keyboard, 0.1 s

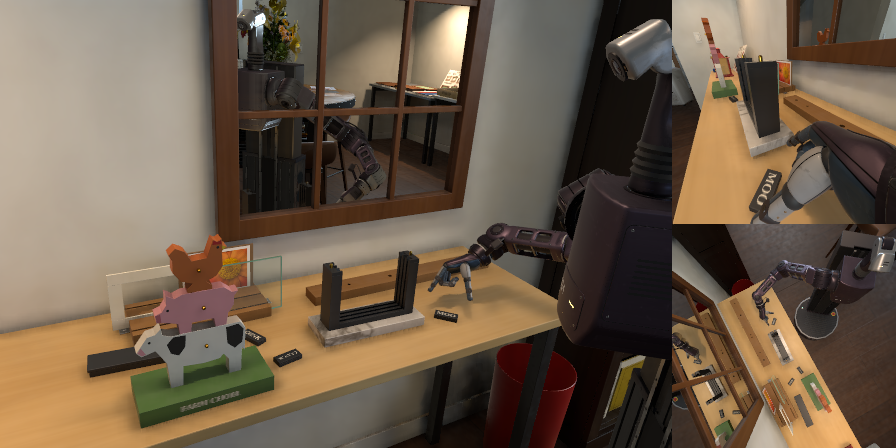R 326 623 1140, -23 75 -62, -94 -1 33, 61, tips 13 -11 103, 13 89 104, 5 37 63, -9 34 58, -18 32 52. Base. Camera 684, 2 37 93, 100 -6 0

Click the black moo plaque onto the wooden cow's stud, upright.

> a1 f10 s4 x1
